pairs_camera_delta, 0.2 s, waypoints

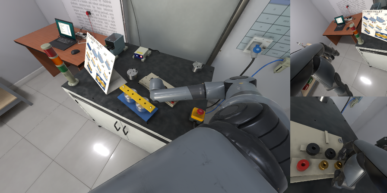R 164 20 785, 2 58 81, 98 -19 11, 15, tips 17 25 107, 26 68 109, 6 44 75, -13 40 67. L -525 9 139, 0 58 81, 48 71 -51, 96, tips 17 13 122, 29 -106 123, 6 -107 125, -18 -107 121. Base. Head -28 54. Camera 670, 0 -58 -81

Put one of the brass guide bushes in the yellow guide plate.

R: position x=+0 y=+1 z=+1 rotation rx=+0.1 ry=+0.0 rz=+0.0 grip=-2 thumb thumb_x=+0 thumb_y=+2 thumb_z=+0 index index_x=+0 index_y=-2 index_z=+0 middle middle_x=+0 middle_y=+0 middle_z=+0 ring ring_x=+0 ring_y=+0 ring_z=+0 | L: rotation rx=+0.1 ry=+0.0 rz=+0.0 | base forward=+0 left=+0 turn_left=+0.0
